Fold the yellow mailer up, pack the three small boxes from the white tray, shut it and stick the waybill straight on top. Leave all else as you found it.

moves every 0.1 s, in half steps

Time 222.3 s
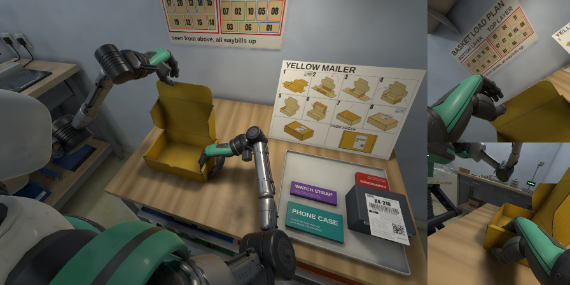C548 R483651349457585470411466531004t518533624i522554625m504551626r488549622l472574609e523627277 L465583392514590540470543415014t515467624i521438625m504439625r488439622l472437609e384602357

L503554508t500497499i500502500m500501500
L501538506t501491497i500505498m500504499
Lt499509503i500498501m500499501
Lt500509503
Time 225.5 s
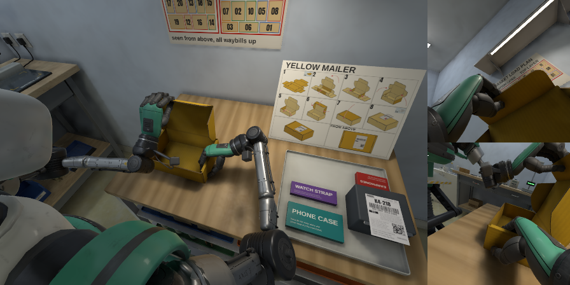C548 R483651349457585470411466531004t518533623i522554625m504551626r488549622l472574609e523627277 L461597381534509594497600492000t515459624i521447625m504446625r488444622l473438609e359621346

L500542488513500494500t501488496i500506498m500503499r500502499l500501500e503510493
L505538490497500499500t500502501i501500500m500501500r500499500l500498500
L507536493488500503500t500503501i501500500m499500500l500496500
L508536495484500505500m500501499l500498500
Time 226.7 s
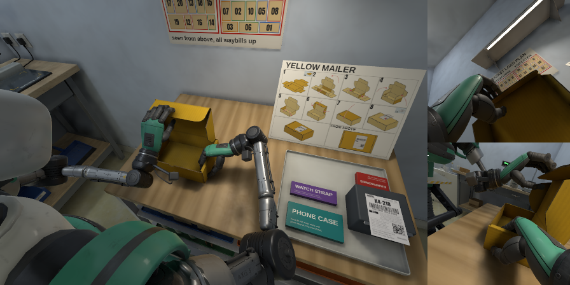C548 R483651349457585470411466531004t518533623i522554625m504551626r488549622l472574609e523627277 L461606375533521592493598480032t515474624i521427624m504428624r488429622l473422609e359624342

L501440502486500504500i500494501m500489499r500490499l500494500e510484515
L502442503484500505500i500503501m500499501l500499500e514486515
L502464503489500505500i500506501m500504502r500497500l500503500
L502486503i500504501r500502500l500504500
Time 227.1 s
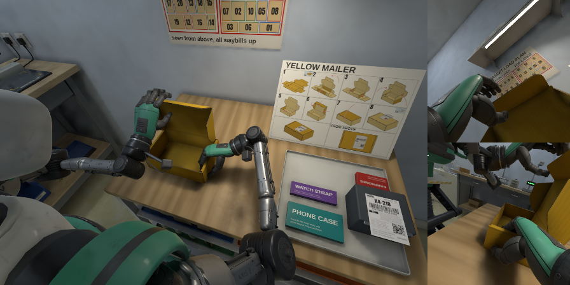C548 R483651349457585470411466531003t518533623i522554625m504551626r488549622l472574609e523627277 L461595374532530590489595472046t515483625i521422625m504421624r488420621l472417609e361622345

Ll500504500
hold
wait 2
L503502505
hold
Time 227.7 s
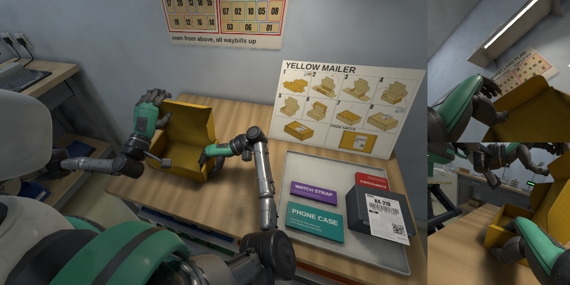C548 R483651349457585470411466531004t518533623i522554625m504551626r488549622l472574609e523627277 L461595375532530590489595471045t515483625i521424625m504423625r488422621l472421609e361622345

L501502506
hold
hold
hold
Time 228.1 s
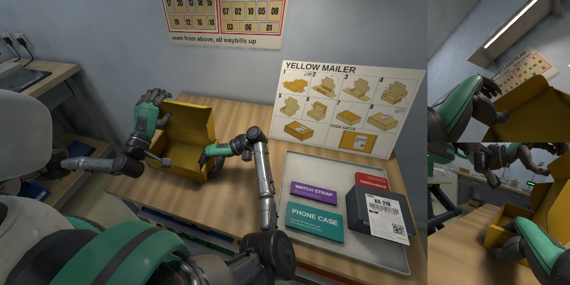C548 R483651349457585470411466531003t518533623i522554625m504551626r488549622l472574609e523627277 L461595375532530590489595471045t515483625i521424625m504423625r488422621l472421609e361621345

R498524497t499508498i499496499m500497499r500498499 L480480479490502504500
R501522497489504505500t500499500i500499500m500499500r500499500 L463458459481504507500
R502520499i500501500m500501500r500501500l500501500 L464456466476506508500
R502516499489504502500t500498500i500501500m500502500r500502500l500502500 L479468489478508509500e496482512
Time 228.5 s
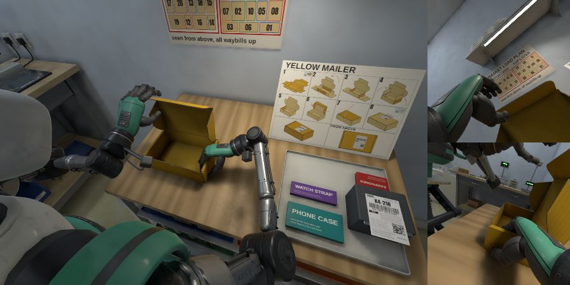C548 R483651349456585471412465532007t519531624i522555626m504552626r488550622l472574609e523627277 L454588368534543584484590460045t515483625i521424625m504423625r488423621l472421609e359621346

R502514499489504502500t500499500i500502500m500503500r500503500l500503500 L492482517477510512500e488474515
R502510499490504504500t500498500i500503500m500503500r500503500l500504500 L496492535475514513500
R501504497494506499500t498491500i500511499m500512499r501511500l500507500 L486496546473516514500
R498500497499506494500t497488500i500513499m500516499r501515500l500510500 L471494548473516514500
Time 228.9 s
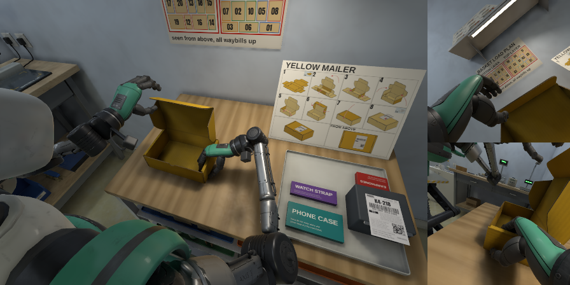C548 R484650349457586472412467534019t518526624i522561625m504559625r488557622l472580609e523627276 L452587375536560571471580447045t515483625i521424625m504423625r488423621l472421609e354615348

R497494495502506492500t497491501i499511500r500512499l501509499 L454488547476516515500
R496486493506506491500t498499500i499503500m500505500r499508499l501506499 L439484543476516515500
R495476492511506488500t499497500i499505500m500505500r499509499l501506499 L423484531475516513500e400436475
R496470490517506485500t500492500i500510500m500510500r500512500l500505499 L412492522473516514500
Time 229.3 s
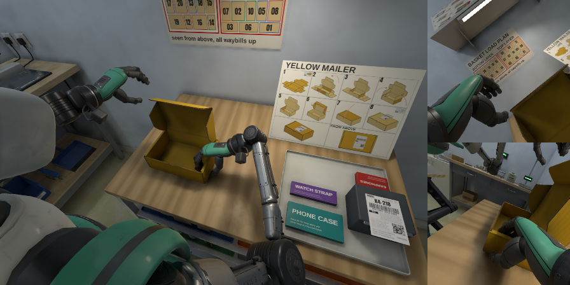C548 R483647348464591480411472536035t515520624i521570625m504571625r487571621l473591608e526627272 L438585383536575555456566439045t515483625i521424625m504423625r488423621l472421609e337605346

R495462489519506486500t500485500i500515500m500515500r500514500l500507498 L406504509473516514500
R497450488521508485500t500482500i500517500m500517500r500516500l500509496 L412512498475516513500
R499430479523512481500t500482500i500518500m500517500r500518500 L445508494485510510500
R499418472523516481500t500484500i500515500m500516500r500516500l500508496
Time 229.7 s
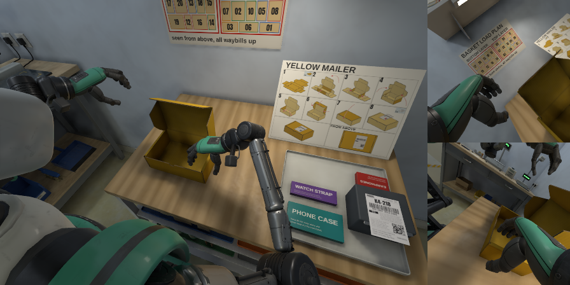C548 R483635345475597497410478539078t515499624i521592625m504592625r487591622l472600605e530624265 L424586383534585541446553435044t515483625i521424625m504423625r488423621l472421609e316590333

R504438469514520484500t500491500i500510500r500511500l499505497 L500502500
R512466469503524489500t500498500r500506500
R520482471497528492500t500502500
R528486473497530492500
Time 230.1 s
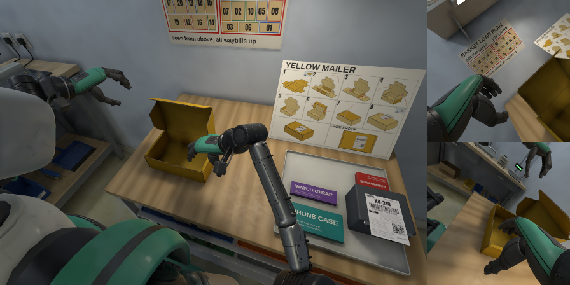C548 R486627339484599504417484554090t515494625i521599625m504599625r487600622l472601604e536620256 L424586383534585541446553435044t515483625i521424625m504423625r488423621l472421609e316590333

R540490473497530492500
R547492473499528491500l500502499
R554494473499528491500
R556496477497526492500l500501500
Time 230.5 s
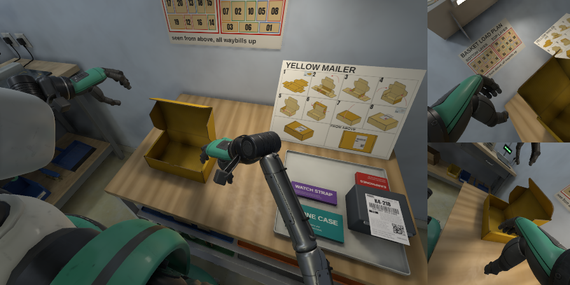C548 R497626334491599506430489571089t515494624i521599625m504599625r487600622l472603603e539614243 L424586383534585541446553435044t515483625i521424625m504423625r488423621l472421609e316590333

R536498487500516496500l500498501
R513500494499506498500l500497502
hold
hold
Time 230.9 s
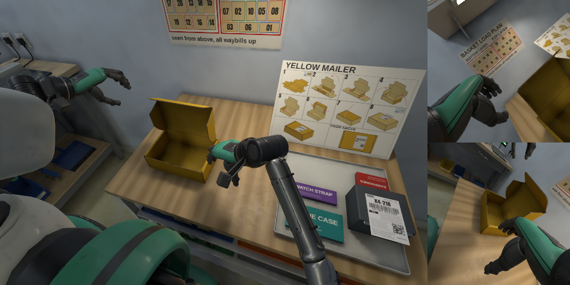C548 R500625333492600506434490574089t515494624i521599625m504599625r487600622l472599605e540612239 L424587383533585541446553435044t515483625i521424625m504423625r488423621l472421609e316590333

hold
hold
L499498498
L500498496
L500498496
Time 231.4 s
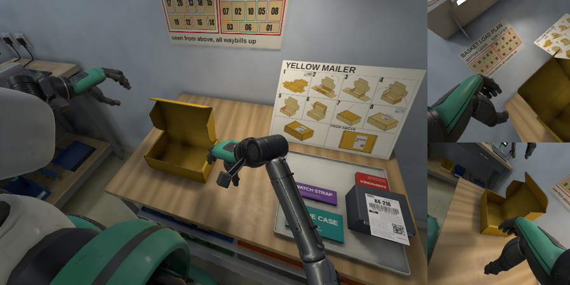C548 R500626333492600506433490574089t515494624i521599625m504599625r487600622l472599605e540612239 L424586382533585541446553435044t515483625i521424625m504423625r488423621l472421609e316590333

R500500500
hold
hold
R530502488499514498500r500499500
R561504474497530499500
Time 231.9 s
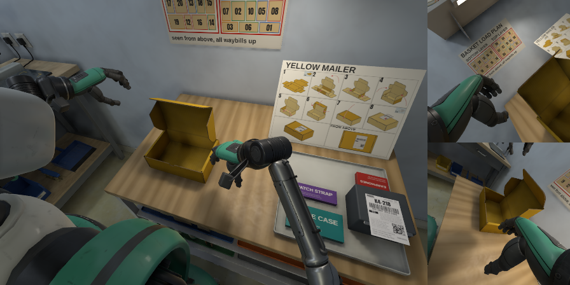C548 R504626331493600506439491578089t515494624i521599625m504599625r487600622l472599605e540611237 L424586382534585541446553435044t515483625i521424625m504423625r488423621l472421609e316589333

R576504467497536499500 L499498498
R576504467496536498500
R575504470496536498500
R574504468496536498500
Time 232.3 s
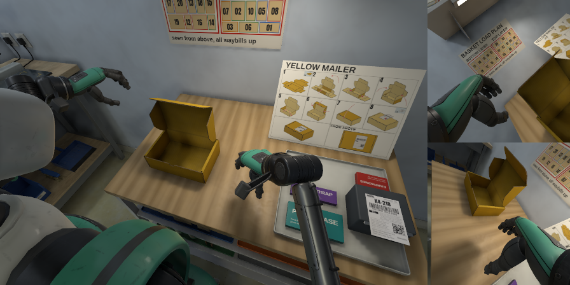C548 R520627324495600506461493592089t515495624i521599625m504599625r487599622l472599605e534614225 L424586382534585541446553435044t515483625i521424625m504423625r488423621l472421609e315589333

R576504467496538498500
R576504467494538499500
R577504469494536499500
R577504469496536498500
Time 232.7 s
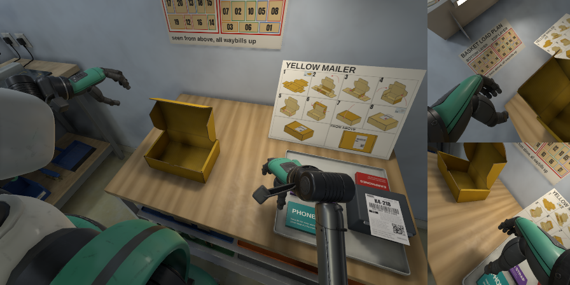C548 R536628317497600504487495599089t515495624i521599625m504599625r487599622l472599605e529618220 L424586382533585541446553435044t515483625i521424625m504423625r488423621l472421609e315589333

R577504469495538496500
R575504470495538496500
R575504470496536498500
R577504469496536498500
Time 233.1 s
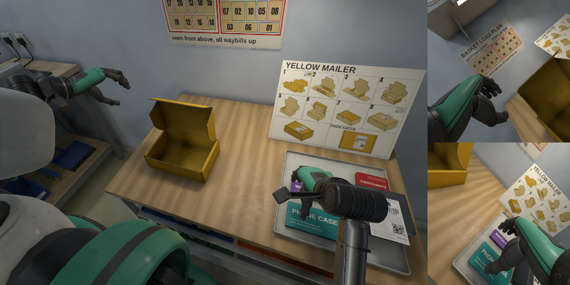C548 R552629311499600502513498599089t515495624i521599625m504599625r487599622l472599605e525620217 L424586382533585541446553435044t515483625i521424625m504423625r488423621l472421609e315589333

R577504469496536498500
R569504471496534498500
R545502481497522499500
hold
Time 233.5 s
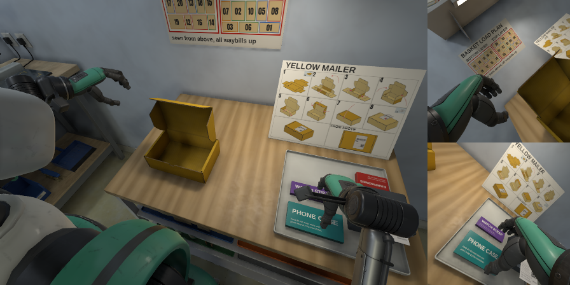C548 R564629305500600500533500595089t515495624i521599625m504599625r487599622l472599605e525620216 L424586382533585541446553435044t515483625i521424625m504423625r488423621l472421609e315589333

hold
hold
hold
R498542501500502500500
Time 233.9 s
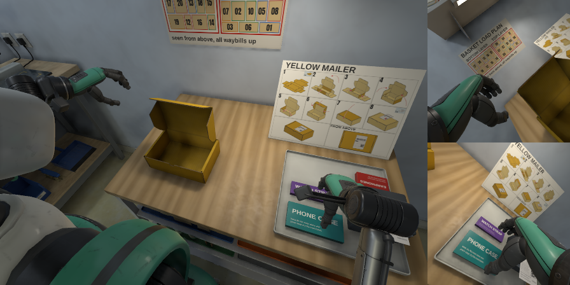C548 R564630306500600500533500595089t515495624i521599625m504599625r487599622l472599605e525620216 L424586382533585541446553435044t515483625i521424625m504423625r488423621l472421609e315589333

R497582502
R497596502500502500500
R498580501
R500560500
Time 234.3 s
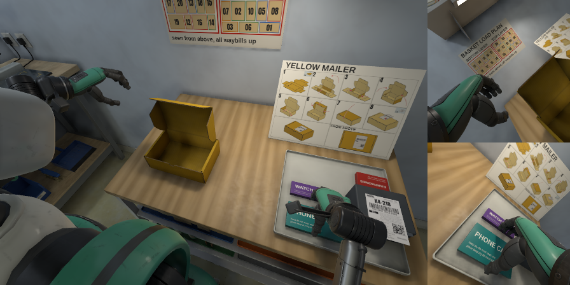C548 R564648306500600500534500594089t515495624i521599625m504599625r487599622l472599605e518625214 L424586382533585541446553435044t515483625i521424625m504423625r488423621l472421609e315589333

R500538500
R500520500
hold
hold
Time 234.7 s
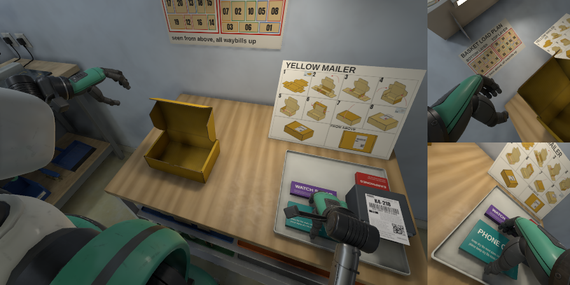C548 R564652306500600500534500594090t515494624i521599625m504599625r487599622l472599605e516626213 L424586382533585541446553435044t515483625i521424625m504423625r488423621l472421609e315589333

hold
R499502498
R499504498
R500508500
R500510500
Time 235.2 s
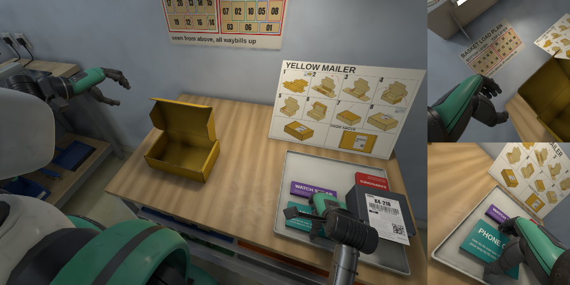C548 R564653306500600500534500594089t515494624i521599625m504599625r487599622l472599605e516626213 L424586382533585541446553435044t515483625i521424625m504423625r488423621l472421609e315589333

R500500500
hold
Rm501499500
hold
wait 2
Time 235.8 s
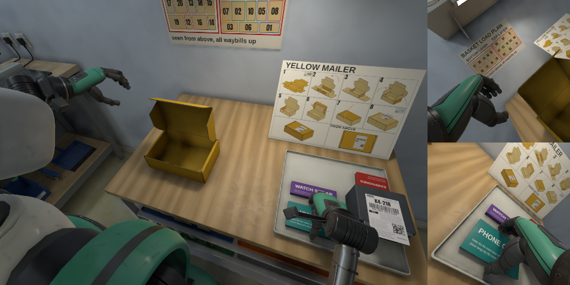C548 R564653306500600500534500594089t515494624i521599625m504599625r487599622l472599605e516626213 L424586382533585541446553435044t515483625i521424625m504423625r488423621l472421609e315589333

hold
R501500497498502501500t500503500i500497500m500497500r500498500l500497501
Rt500509500i500491500m500494500r500492500l500496502
Rt500510500i500490500r500490500l500495502
R500500500t500505500i500496500m500494501r500496500l500496501
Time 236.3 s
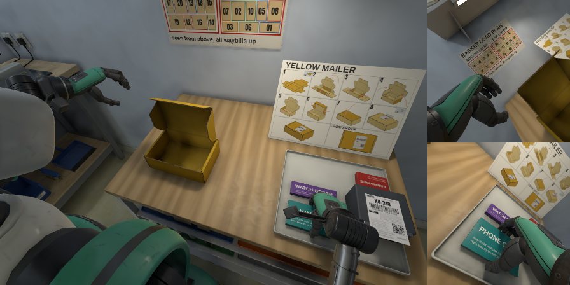C548 R564653306500600500535500594077t515501624i521592625m504595625r487592622l473594608e516626213 L424586382533585541446553435044t515483625i521424625m504423625r488423621l472421609e315589333

Rt500499500i500501500m500494500r500497500l500497501
Rt500501500i500499500m500499500r500501500
Rt500509500i500495500r500499500l500498501
Rt500517500i500492500m500499500r500499500
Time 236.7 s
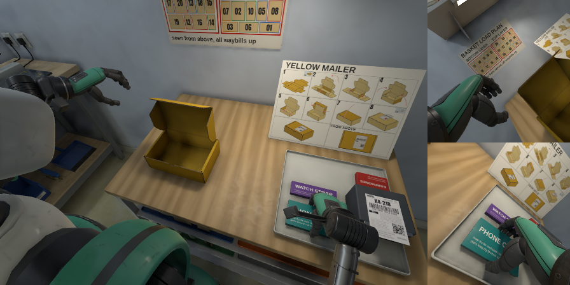C548 R564653306500600500535500594075t515501624i521591625m504592625r487591622l473591609e516626213 L424586382533585541446553435044t515483625i521424625m504423625r488423621l472421609e315589333

Rt500521500i500490500m500497500r500498500
Rt500519500
Rt500519499i500488500m500494500r500497500l500498500
hold
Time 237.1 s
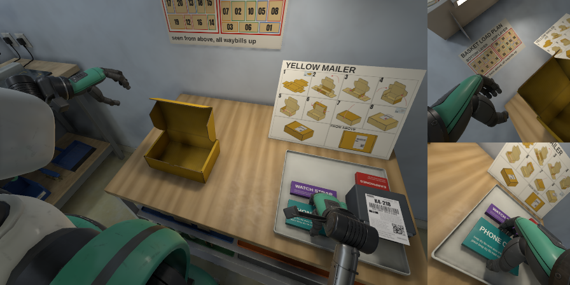C548 R564653306500600500535500594072t515504624i521591625m504592625r487592622l473587609e516626213 L424586382533585541446553435044t515483625i521424625m504423625r488423621l472421609e315589333

hold
R498476501
R498448501
R498424501t501517500m500496500
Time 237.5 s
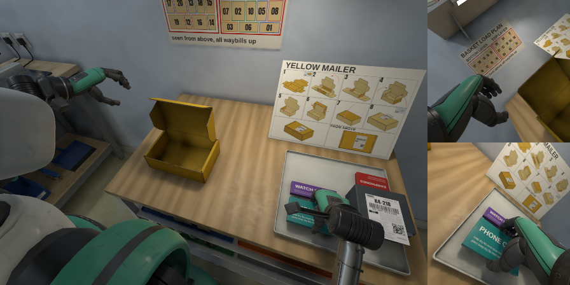C548 R564646306500600500535501594072t515504624i521591625m504591625r487591622l473587609e518625214 L424586382533585541446553435044t515483625i521424625m504423625r488423621l472421609e315589333

R500414500t501516500i500490500
R500414500t500515500
R495424503
R474454511m500497500
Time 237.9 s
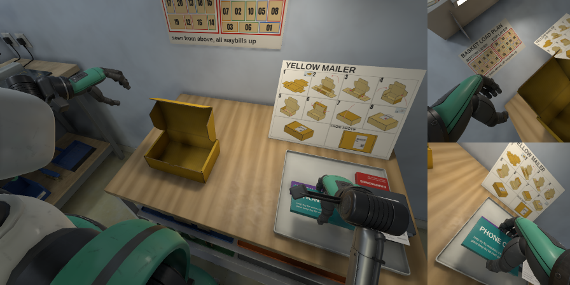C548 R563629306500600500535500594072t515503624i521590625m504591625r487591622l473587609e524621216 L424586382533585541446553435044t515483625i521424625m504423625r488423621l472421609e315589333

R451484523
R433500532
R423500536
R417502537
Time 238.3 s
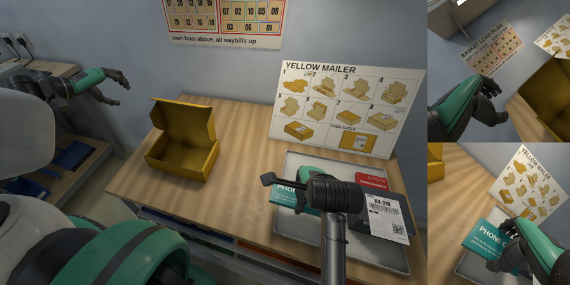C548 R548629313500600500535501594072t515503624i521590625m504591625r487591622l473587609e526620218 L424586382533585541446553435044t515483625i521424625m504423625r488423621l472421609e315589333

R412502541500500500500
R409502543
R405502545
R403502549
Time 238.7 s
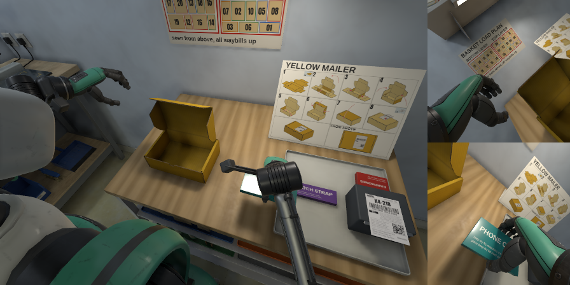C548 R529630323500600499535501594072t515503624i521590625m504591625r487591622l473587609e531617222 L424586382533585541446553435044t515483625i521424625m504423625r488423621l472421609e316589333

R403502553
R406502554
R410502552502502499500e520506596
R408502545e489546608
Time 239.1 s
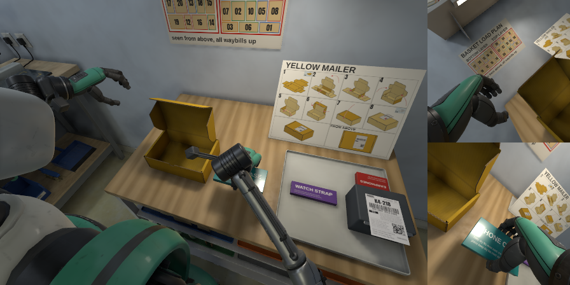C548 R509630334501600499536500593072t515503624i521590625m504591625r487591622l473587609e540611238 L424586382533585541446553435044t515483625i521424625m504423625r488423621l472421609e316589333

R400500541
R397502536
R395502535
R395502535
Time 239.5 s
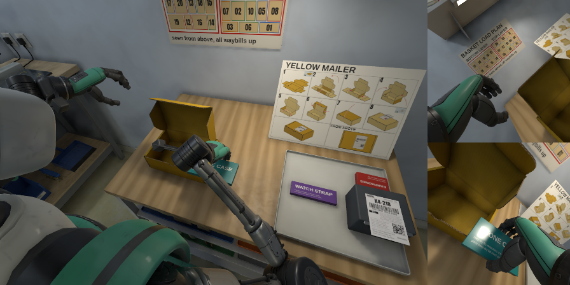C548 R488631342501600500535500593072t515503624i521590625m504591625r487591622l473587609e532623262 L424586382533585541446553435044t515483625i521424625m504423625r488423621l472421609e316589333

R397502538
R400502541
R408502545
R429504561
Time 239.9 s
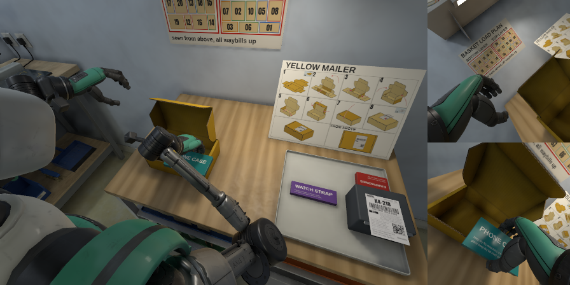C548 R468632351501600500535500594072t515503624i521590625m504591625r487591622l473587609e519628282 L424586382533585541446553435044t515483625i521424625m504423625r488423621l472421609e316589333

R453508579
R468510586
R475512581
R482526554
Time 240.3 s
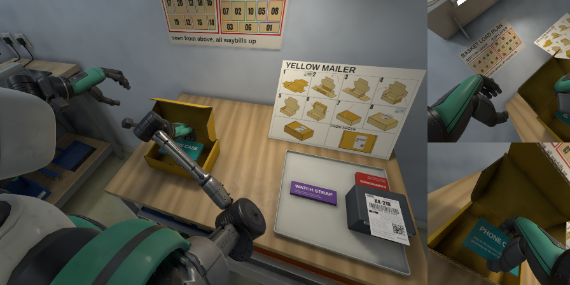C548 R461634368501600499535500594072t515503624i521590625m504591625r487591622l473587609e509626294 L424586382533585541446553435044t515483625i521424625m504423625r488423621l472421609e316589333

R491544524e497506495
R497558507e506514480
R499562503501500502500e506516475
R498560501
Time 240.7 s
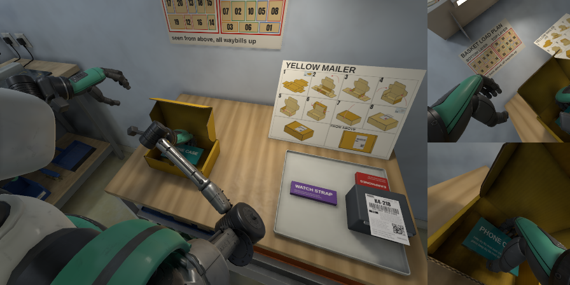C548 R460646370500600499535500594072t515503624i521590625m504591625r487591622l473587609e509628292 L424586382533585541446553435044t515483625i521424625m504423625r488423621l472421609e315589333

R500554500
R500540500
R502524499t500513500i499492501
R502510499t500505500i500497500m500499500r500499500
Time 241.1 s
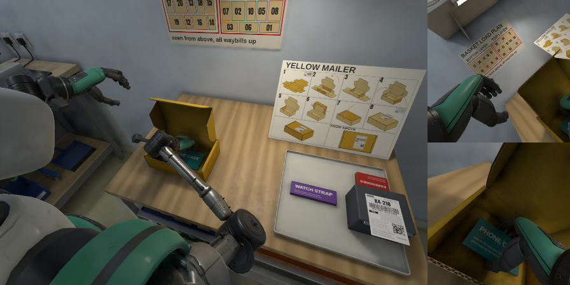C548 R460653370500600500535499594073t515503624i521591625m504591625r487591622l473587609e509630288 L424586382533585541446553435044t515483625i521424625m504423625r488423621l472421609e315589333

Rt500499500i500501500m500501500r500501500
Rt500499500i500501500m500502500r500502500l500502500
Rt500499500i500502500m500503501r500502500l500503500
Rt500499500i500503500m500504501r500503500l501500500
Rt500495500i500506500m500507501r500505500l500505498
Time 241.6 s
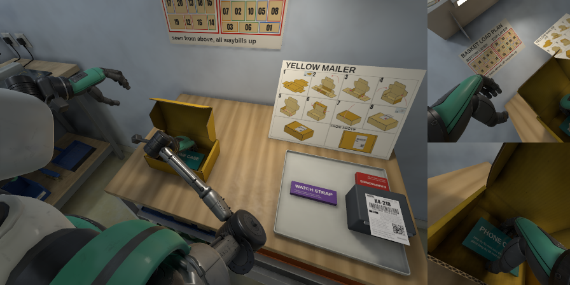C548 R460653370500600501535499594077t515500624i521593625m504592624r487593622l473589609e509630288 L424586382533585541446553435044t515483625i521424625m504423625r488423621l472421609e315589333

Rt500493500i500506500m500510501r500505500l500508497
Rt500495500i500504500m500511501l499508497
Rt500499500i500501500m499512500l499507497
Rm499511500l499504498
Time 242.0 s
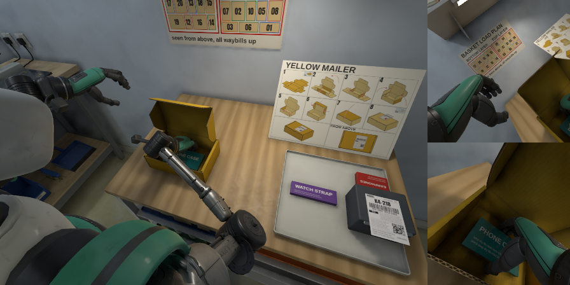C548 R460653370500600501535499594089t515494624i521599625m504597625r487598622l473595607e509630288 L424586382533585541446553435044t515483625i521424625m504423625r488423621l472421609e315589333

Rm499510500
hold
Rl500500501
Rm500504501
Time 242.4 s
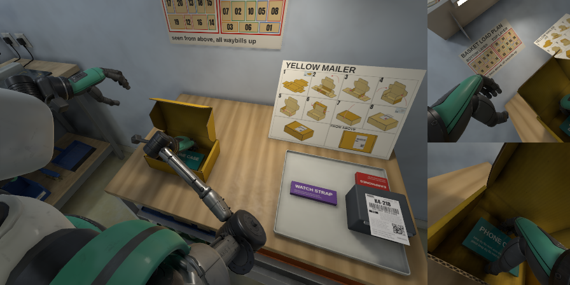C548 R460653370501600501535499594090t515495624i521599625m504603625r487598622l472599605e509630288 L424586382533585541446553435044t515483625i521424625m504423625r488423621l472421609e315589333

R503502501t500501500i500499500m500503501
R501466502m500502501
R500422500m500501500l500502499
R499404498m500495500
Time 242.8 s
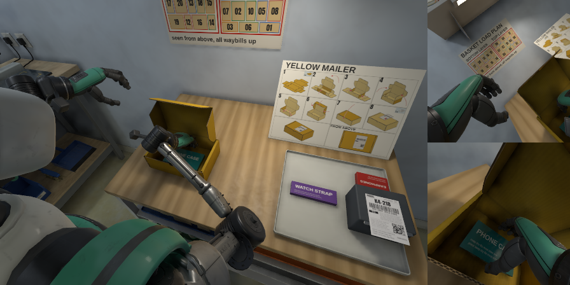C548 R460645370500600500535500594090t515496624i521598625m504605626r487598622l472596606e509629291 L424586382533585541446553435044t515483625i521424625m504423625r488423621l472421609e315589333

R499420494m500494499e498474532
R504446472m500494499
R510466444m500497500
R520482419
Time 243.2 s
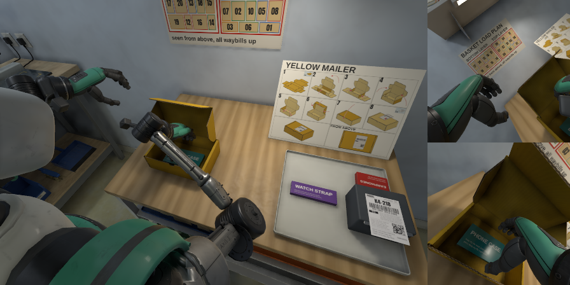C548 R461633364500600500535500594086t515496624i521598625m504598625r487598622l473597606e510626293 L424586382534585541446553435044t515483625i521424625m504423625r488423621l472421609e315589333

R528488405
R541490415
R558494434
R580496450e563490428
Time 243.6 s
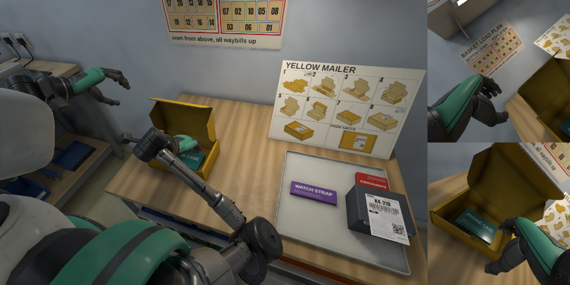C548 R469630347500600501535500594086t515496624i521598625m504598625r487598622l473597606e518628281 L424586382534585541446553435044t515483625i521424625m504423625r488423621l472421609e315589333

R598498458
R607498464
R609498470t500504500i500496500m500498500r500498500l500498501
R605496475t500509500i500491500m500492500r500492500l500493503
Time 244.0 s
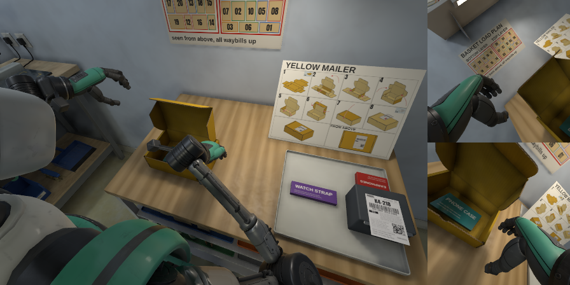C548 R490630340500600500535500594085t515497624i521597625m504598625r487598622l473597606e532623261 L424586382534585541446553435044t515483625i521424625m504423625r488423621l472421609e315589333

R600496475t500514500i500486500m500488500r500488500l500489503
R598498476t499512500i500488500m500488500r500488500l500490502
R601498477t499506500i500494500m500495500r500495500l500496500
R599498478t500503500i500498500m500495500r500495500l500498500
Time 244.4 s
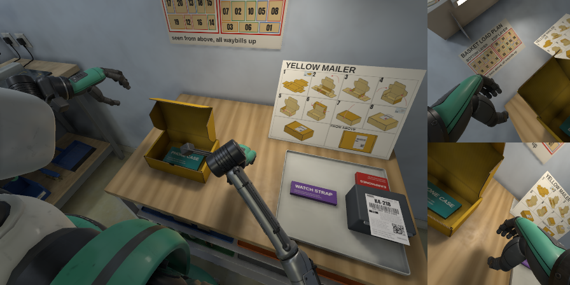C548 R511630334500600500535500594058t515511624i521583625m504585625r487585622l473585609e540613241 L424586382534585541446553435044t515483625i521424625m504423625r488423621l472421609e315589333

R601498480t500504500i500497500m500499500
R603498483500498500500t500501500i500499500m500498500r500499500
R604498485m500499500r500499500
R605498487
